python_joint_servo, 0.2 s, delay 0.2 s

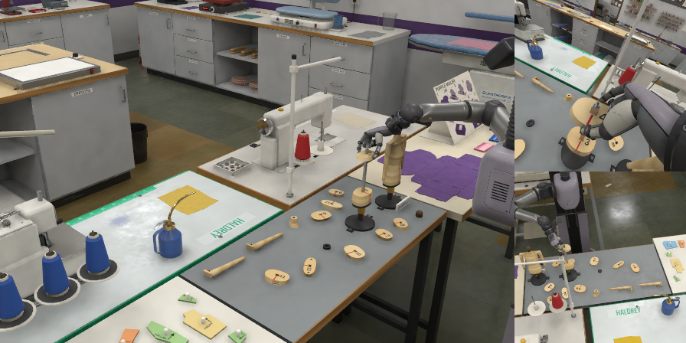R joints 97 57 88 112 74 50 -106, 537 -61 1041, 2 51 -86, 100 -3 0, 32, tips 13 7 104, 13 67 105, 5 38 53, -8 35 47. Torso joints 778. Base. Camera -324 1479 1795, 60 -67 -43, -75 -66 0
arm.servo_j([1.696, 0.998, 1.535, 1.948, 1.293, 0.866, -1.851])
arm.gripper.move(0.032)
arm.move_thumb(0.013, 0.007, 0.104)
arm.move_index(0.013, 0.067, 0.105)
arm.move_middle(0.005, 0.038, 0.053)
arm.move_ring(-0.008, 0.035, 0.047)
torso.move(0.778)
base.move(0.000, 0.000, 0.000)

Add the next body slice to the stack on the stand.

arm.servo_j([1.487, 0.984, 1.454, 1.926, 1.013, 0.686, -1.736])
arm.gripper.move(0.017)
arm.move_thumb(0.014, 0.030, 0.101)
arm.move_index(0.015, 0.045, 0.100)
